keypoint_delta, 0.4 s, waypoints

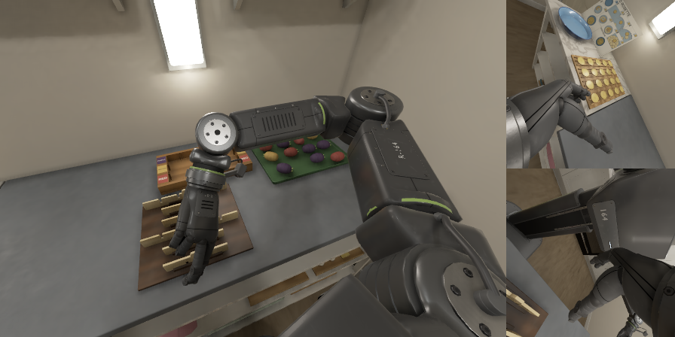R -113 328 154, -54 82 -20, 35 0 -94, 81, tips 13 -11 103, 20 89 104, 5 90 105, -9 34 56, -18 32 51. L -708 303 -99, 19 25 95, 87 -50 -4, 81, tips 13 10 103, 18 -89 104, 3 -90 105, -11 -90 102, -24 -88 86. Base. Head -33 42. Camera 1359, 0 67 74, 100 0 0

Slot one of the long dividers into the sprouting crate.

R491506522501501496498501505t500506501i500491501m500493500r500500501l500500500 L500500500 B500500500
